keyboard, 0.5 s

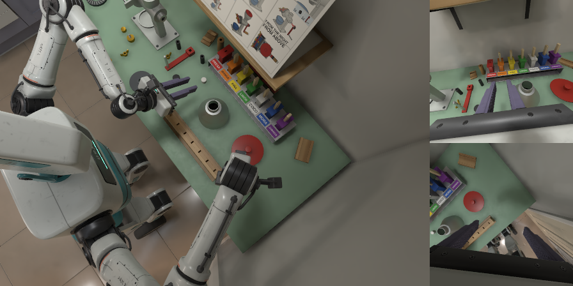R 48 804 63, 0 100 0, -23 0 -97, 128. L -86 888 416, 65 55 52, 62 0 -78, 30. Camera 1063, 0 97 23, 100 0 0

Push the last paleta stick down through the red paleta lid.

L> a66 f13 s51
